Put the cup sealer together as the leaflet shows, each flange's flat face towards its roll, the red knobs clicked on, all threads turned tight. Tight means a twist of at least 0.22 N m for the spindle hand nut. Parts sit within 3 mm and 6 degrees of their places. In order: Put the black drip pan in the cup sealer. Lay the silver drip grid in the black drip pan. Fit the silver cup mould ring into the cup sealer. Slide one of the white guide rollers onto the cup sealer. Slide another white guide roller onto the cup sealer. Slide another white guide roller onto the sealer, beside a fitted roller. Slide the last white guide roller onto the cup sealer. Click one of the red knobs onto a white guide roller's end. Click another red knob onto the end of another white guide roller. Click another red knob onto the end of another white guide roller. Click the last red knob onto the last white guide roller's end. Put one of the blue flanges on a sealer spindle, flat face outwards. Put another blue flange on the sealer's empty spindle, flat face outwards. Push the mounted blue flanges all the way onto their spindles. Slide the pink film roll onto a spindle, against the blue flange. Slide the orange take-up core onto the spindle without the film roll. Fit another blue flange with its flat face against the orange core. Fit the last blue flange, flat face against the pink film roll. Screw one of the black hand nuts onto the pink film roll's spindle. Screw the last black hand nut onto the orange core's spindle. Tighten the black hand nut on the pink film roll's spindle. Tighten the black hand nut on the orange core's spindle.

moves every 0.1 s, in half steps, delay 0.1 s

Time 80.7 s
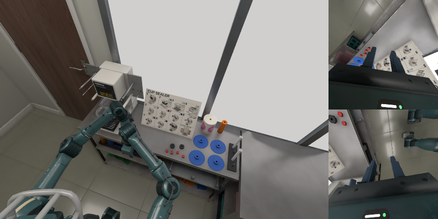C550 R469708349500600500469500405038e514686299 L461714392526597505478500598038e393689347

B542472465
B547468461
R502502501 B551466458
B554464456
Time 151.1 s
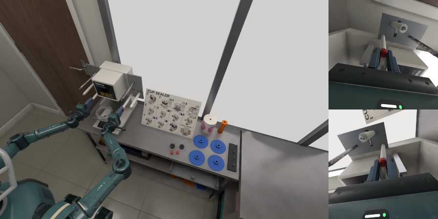C550 R434722439531501595499600499020e455703325 L374721459531500595500400500020e293720368

hold
hold
R501502498 L498502499
R498500487 L494500490
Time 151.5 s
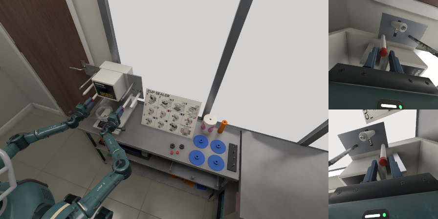C550 R434722438531501595499600499032e455703325 L374721458531500595500400500032e293720367

R493500476 L491500475
R486500454 L486500454e465498493
R480504435497500501500 L481502433497500501500e456500490
R484510437489500503500 L486500424489500503500
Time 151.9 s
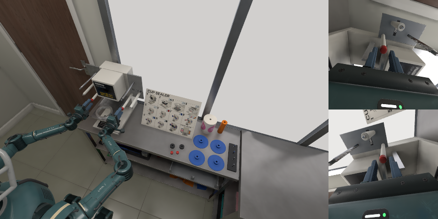C550 R432722431531501595499600499032e461703321 L372721451531500595500400500032e286721366

R490518447480500507500e527486480 L496504423480500507500
R499524459472500510500e522480485 L508506427472500510500
R505532466467500512500e518480487 L514506428464500512500
R508532472464502512500e518478487 L517506430461500513500
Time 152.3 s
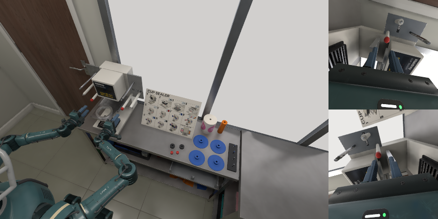C550 R430726421530515594494599486032e465701318 L371722437531514594504401513032e282719365

R506532472464500512500e515478490 L517508430463500514500
R504532471462500511500 L516508427463500514500
R507532470461500513500 L517506425464502512500
R505532469463500514500 L516508427462502511500
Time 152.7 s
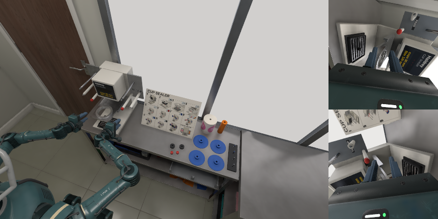C550 R431733415528542586486591461032e468697315 L374723421528542586514409539032e286715368

R506532467464502512500 L516508432464500512500
R506530467462502511500 L520516438463500514500
R504530468461500513500 L522526446461500513500
R504530468463500514500 L524538459462500511500
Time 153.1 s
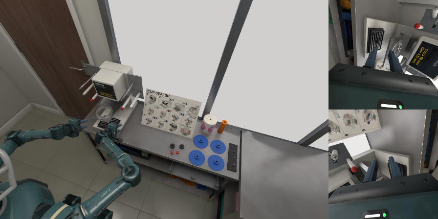C550 R433739408524566571478575438032e470694314 L378726406524566571522425562032e294713371

R505530466464500512500 L528548465464500512500
R506530464464500512500e499492502 L530556473464500512500
R506528464464502512500e498490504 L532560479464500512500
R504528463461502513500 L532562479464500512500e550508495
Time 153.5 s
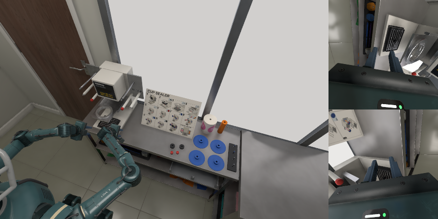C550 R434745400517584551472554420032e470692314 L384735399517584551528446580032e304714371

R504528463461500513500 L534562480464500512500
R503524465464500512500 L533558481464500512500
R504528463464500512500 L532562479462502511500
R504524468467500512500 L528552481467502512500
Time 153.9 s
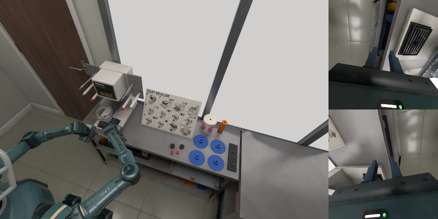C550 R434752392507597523467524409032e468692316 L392750394508597522532476592032e318717368

R503520470469500511500 L526546482472500510500
R501514478477500508500 L521536486477500508500
R501510485484500505500 L514526491484500505500
R502506492490500501500 L507514495492500502500
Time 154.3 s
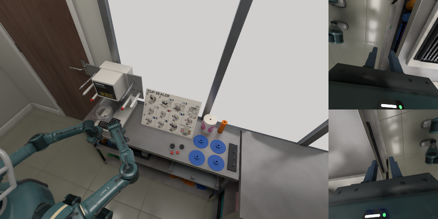C550 R435756386500600503466503406032e466694317 L397759390501600502533498594032e327717366

R502502496
hold
L500500500500500500500
R500500500
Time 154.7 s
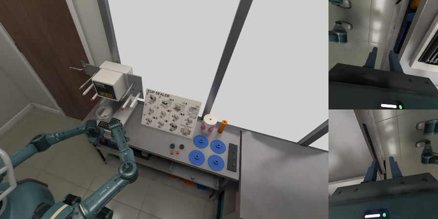C550 R435756385500600500466500406032e466694318 L398760390500600500533500594032e328718366

hold
hold
hold
B504497496
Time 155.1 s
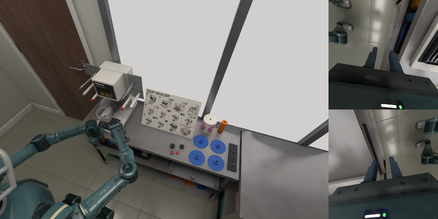C550 R435756385500600500466500406032e466694318 L398760390500600500533500594032e328718366

B510492489
B517486480
B523480472
B529475465
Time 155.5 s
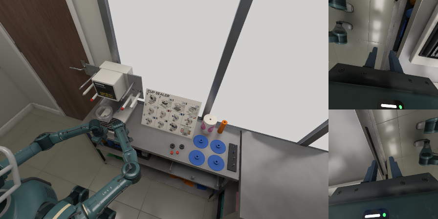C550 R443756385500600500463500407032e471694317 L405760391501600500536500593032e335718369

B533470459
B537466455
B540464452
B542462448
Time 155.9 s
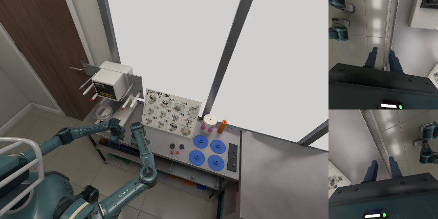C550 R472756383500600500453500412032e492694312 L435760393500600500547500588032e363718379

B543462447
L500500500 B543461447
B541463449
B539464451
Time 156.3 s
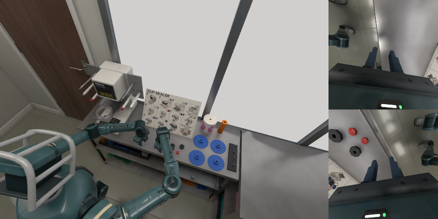C550 R510756375500600500440500420032e519694301 L476760391500600500560500580032e402717388

B536468456
B532471460
B527476467
B521482474
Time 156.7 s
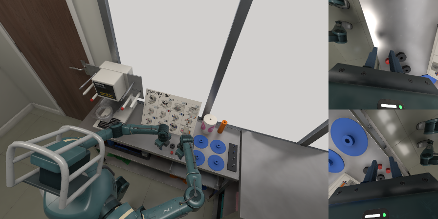C550 R542756363500600500429500429032e541694289 L510761383500600500570500571032e436717391

B515488482
B509493490
hold
hold
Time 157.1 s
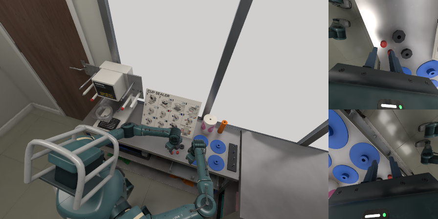C550 R555756357500600500425500433032e550694282 L525760379500600500574500567032e451717390

hold
hold
hold
hold
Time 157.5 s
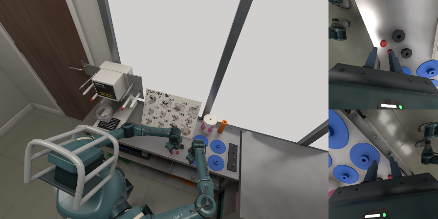C550 R555756357500600500425500433032e550694283 L524760379500600500574500567032e451717390

hold
hold
hold
hold
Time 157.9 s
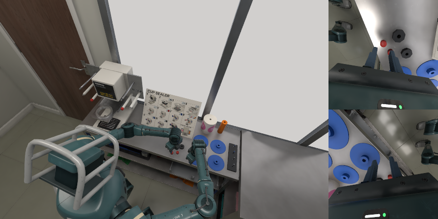C550 R555756357500600500425500433032e550694283 L524760379500600500574500567032e451718390

hold
hold
hold
hold
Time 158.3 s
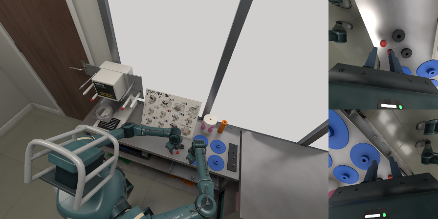C550 R555756357500600500425500433032e550694283 L524760379500600500574500567032e451718390

hold
hold
hold
hold
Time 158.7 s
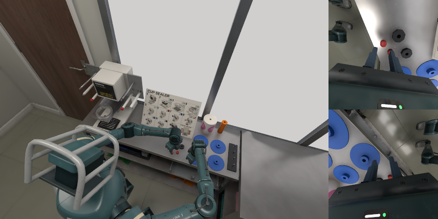C550 R555756357500600500425500433032e550694282 L524760379500600500574500567032e451718390

hold
hold
hold
hold
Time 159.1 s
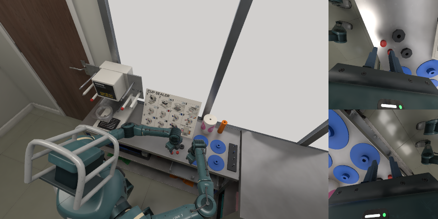C550 R555756357500600500425500433032e550694282 L524760379500600500574500567032e451718390

hold
hold
hold
hold
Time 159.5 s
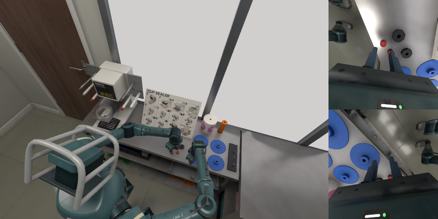C550 R555756357500600500425500433032e550694282 L524760379500600500574500567032e451718390

hold
hold
hold
hold
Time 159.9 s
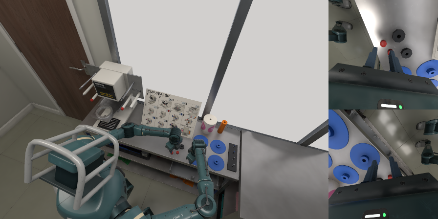C550 R555756357500600500425500433032e550694282 L524760379500600500574500567032e451718390

hold
hold
hold
hold
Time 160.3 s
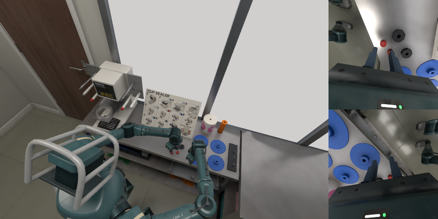C550 R555756357500600500425500433032e550694282 L524760379500600500574500567032e451718390

hold
hold
hold
hold
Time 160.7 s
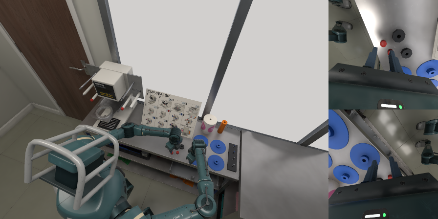C550 R555756357500600500425500433032e550694282 L524760379500600500574500567032e451718390

hold
hold
hold
hold
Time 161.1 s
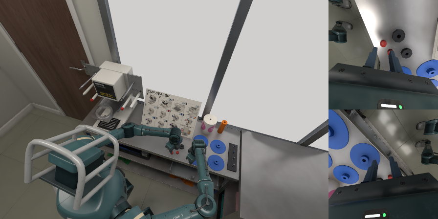C550 R555756357500600500425500433032e550694282 L524760379500600500574500567032e451718390

hold
hold
hold
hold
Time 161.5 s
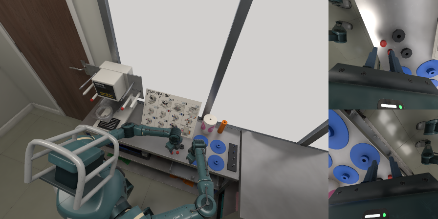C550 R555756357500600500425500433032e550694282 L524760379500600500574500567032e451718390

hold
hold
hold
hold
